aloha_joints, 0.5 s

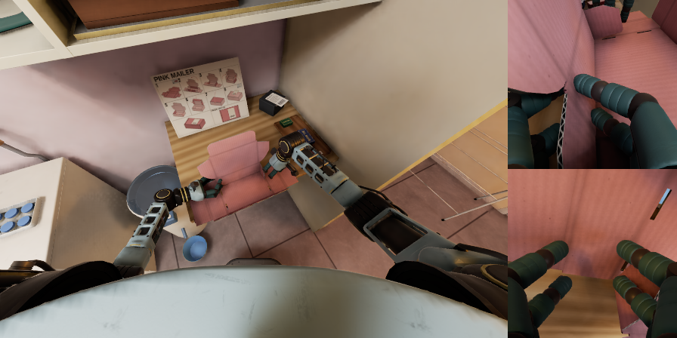R joints 35 14 -45 70 39 -77 -98, 525 -89 896, 10 18 -98, -66 75 7, 40, tips 18 -28 131, 19 28 131, -19 28 131, -19 -28 131. L joints -1 16 -3 68 103 -63 -31, 459 146 894, 45 -86 -25, -89 -41 -20, 0, tips 19 -8 124, 19 -22 129, -19 -9 128, -19 5 129. Torso joints 871. Base. Head 0 58. Camera 122 0 1556, 53 0 -85, 0 -100 0
[-0.026, 0.280, -0.054, 1.184, 1.801, -1.092, -0.547, 0.00, 0.019, -0.008, 0.124, 0.019, -0.022, 0.129, -0.019, -0.009, 0.128, -0.019, 0.005, 0.129, 0.605, 0.252, -0.790, 1.216, 0.675, -1.342, -1.711, 0.36, 0.018, -0.028, 0.131, 0.019, 0.028, 0.131, -0.019, 0.028, 0.131, -0.019, -0.028, 0.131, 0.871, 0.000, 0.000, 0.000, 0.000, 1.012]

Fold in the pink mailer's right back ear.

[-0.022, 0.279, -0.055, 1.178, 1.800, -1.092, -0.550, 0.00, 0.019, -0.015, 0.119, 0.019, -0.002, 0.121, -0.019, 0.014, 0.113, -0.019, -0.021, 0.111, 0.498, 0.129, -0.711, 1.256, 0.540, -1.287, -1.259, 0.36, 0.019, -0.028, 0.131, 0.019, 0.029, 0.131, -0.019, 0.032, 0.131, -0.019, -0.028, 0.131, 0.871, 0.000, 0.000, 0.000, 0.000, 1.012]
